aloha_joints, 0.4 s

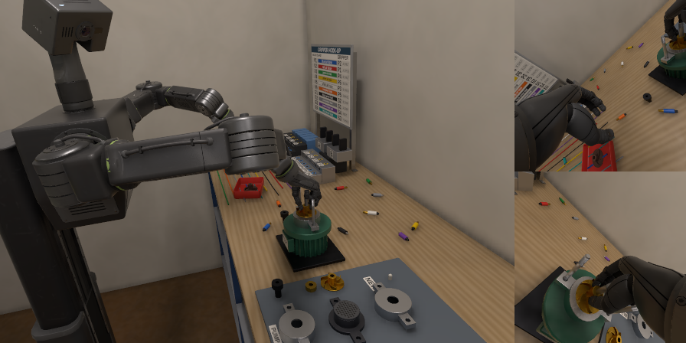R joints 96 17 -113 95 54 -64 93, 563 -3 147, 0 0 -100, 100 1 0, 13, tips 12 25 105, 20 50 105, 5 51 105, -9 35 47, -18 35 43. L joints 109 78 -109 133 60 -67 63, 452 273 240, 0 0 -100, -100 0 0, 32, tips 12 -17 104, 20 -61 105, 5 -62 105, -8 -34 56, -18 -33 50. Torso joints 831. Base. Camera 285 -818 604, 17 91 -37, 97 -22 -9
[1.902, 1.359, -1.904, 2.325, 1.049, -1.171, 1.091, 0.39, 0.012, -0.017, 0.104, 0.020, -0.061, 0.105, 0.005, -0.062, 0.105, -0.008, -0.034, 0.056, -0.018, -0.033, 0.050, 1.677, 0.295, -1.978, 1.664, 0.934, -1.121, 1.622, 0.16, 0.012, 0.025, 0.105, 0.020, 0.050, 0.105, 0.005, 0.051, 0.105, -0.009, 0.035, 0.047, -0.018, 0.035, 0.043, 0.831, 0.000, 0.000, 0.000]

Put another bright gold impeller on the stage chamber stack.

[1.902, 1.360, -1.904, 2.326, 1.049, -1.171, 1.091, 0.39, 0.013, -0.017, 0.104, 0.020, -0.061, 0.105, 0.005, -0.062, 0.105, -0.008, -0.034, 0.056, -0.018, -0.033, 0.049, 1.694, 0.299, -1.967, 1.673, 0.953, -1.133, 1.612, 0.19, 0.012, 0.024, 0.105, 0.020, 0.052, 0.105, 0.006, 0.052, 0.106, -0.009, 0.035, 0.047, -0.018, 0.034, 0.044, 0.831, 0.000, 0.000, 0.000]
